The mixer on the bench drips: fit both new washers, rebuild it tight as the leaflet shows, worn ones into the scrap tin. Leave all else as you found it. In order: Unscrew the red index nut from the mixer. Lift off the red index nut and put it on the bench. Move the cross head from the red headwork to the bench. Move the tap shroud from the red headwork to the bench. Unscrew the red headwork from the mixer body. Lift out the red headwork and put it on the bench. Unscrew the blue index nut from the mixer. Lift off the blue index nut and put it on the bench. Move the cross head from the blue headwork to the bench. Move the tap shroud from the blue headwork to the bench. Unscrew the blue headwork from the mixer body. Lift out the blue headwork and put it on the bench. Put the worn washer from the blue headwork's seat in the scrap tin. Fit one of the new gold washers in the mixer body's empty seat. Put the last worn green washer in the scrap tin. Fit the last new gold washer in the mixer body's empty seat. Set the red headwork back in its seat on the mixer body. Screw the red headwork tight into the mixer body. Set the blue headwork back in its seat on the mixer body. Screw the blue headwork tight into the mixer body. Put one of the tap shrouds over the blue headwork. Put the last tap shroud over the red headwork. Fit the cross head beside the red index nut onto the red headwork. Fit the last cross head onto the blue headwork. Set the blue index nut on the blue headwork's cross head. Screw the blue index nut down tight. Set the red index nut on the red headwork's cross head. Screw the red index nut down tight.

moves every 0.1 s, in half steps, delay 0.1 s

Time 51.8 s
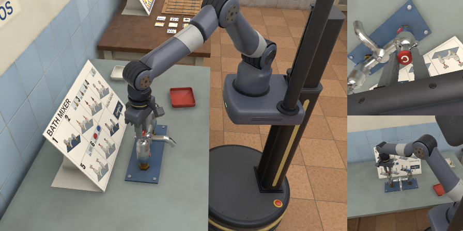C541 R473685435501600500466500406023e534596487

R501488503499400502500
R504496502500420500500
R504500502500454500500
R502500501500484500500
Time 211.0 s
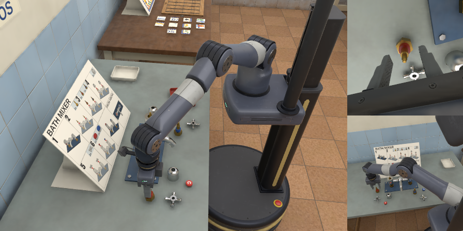C541 R481719403501600500510500600047e530630464

R501534503
R499522502
R502510501
hold
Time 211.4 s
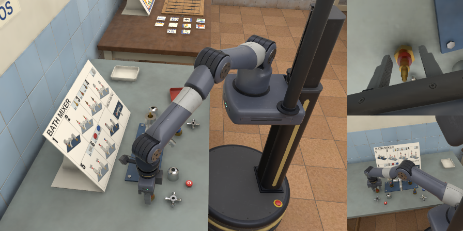C541 R480727403500600500510500600047e530633463

hold
R501498503499500502460
R501498503499500502460
R502498501500500500460
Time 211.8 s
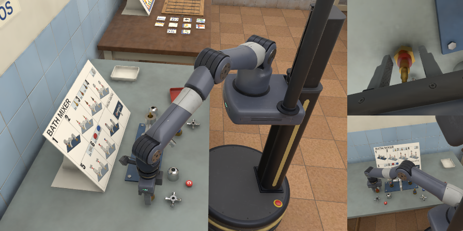C541 R480727403500600500510500600037e530632463

R502498501500500500467
hold
hold
hold
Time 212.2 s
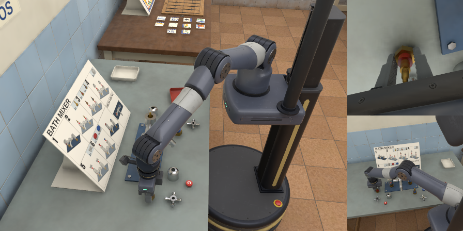C541 R480727403500600500510500600029e530632463

hold
R501480503500482500500
R501462503500462500500
R501444507500434500500
R499436515500408500500
